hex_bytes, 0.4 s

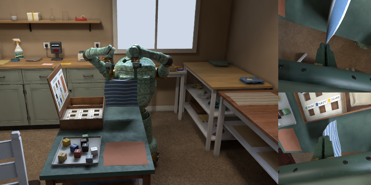R -232 526 1784, -9 96 -27, -10 26 96, 3. L -22 525 1802, 3 97 -25, -9 25 96, 3. Base. Camera 834, 0 33 94, 100 -1 0

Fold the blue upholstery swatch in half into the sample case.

800800800800800800F2180080180080D7F7801F3C8007FE6EF
